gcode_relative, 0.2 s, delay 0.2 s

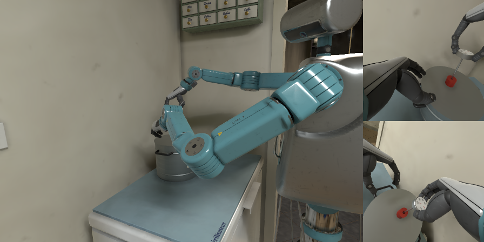R 651 -23 329, 1 0 -100, 87 49 1, 33, tips 15 21 124, 25 70 126, 7 69 126. L 613 87 250, 15 -71 -69, -98 -21 1, 58, tips 15 -10 124, 21 -83 125, 4 -84 125. Base. Camera -12 837 504, 57 -80 -19, -81 -58 -4

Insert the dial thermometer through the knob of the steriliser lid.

T1 G91 G1 X-0.1 Y0.1 Z-24.7 A0.0 B0.0 C0.0 S18.8
T2 G91 G1 X0.0 Y0.0 Z0.0 A0.0 B0.0 C0.0 S58.7
